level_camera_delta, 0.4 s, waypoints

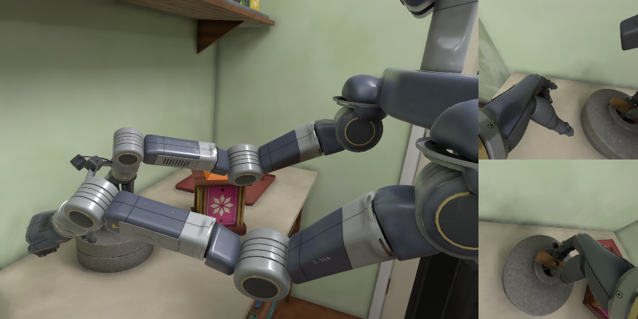R -307 424 809, -3 100 0, -48 -1 88, 16, tips 15 31 124, 24 61 125, 6 63 125, -10 43 56, -22 41 51. L -351 406 627, -6 79 61, 100 1 8, 66, tips 15 10 124, 15 -100 126, 6 -44 74, -10 -40 66, -22 -39 60. Base. Camera 1354, 2 31 95, 100 -7 0

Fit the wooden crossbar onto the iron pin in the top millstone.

R500513500500500500485t501511497i499494498m500495498r500500500l501500500 L500500500500500500499t499500500i500497499m500500500r500500500l500500500 B500500500
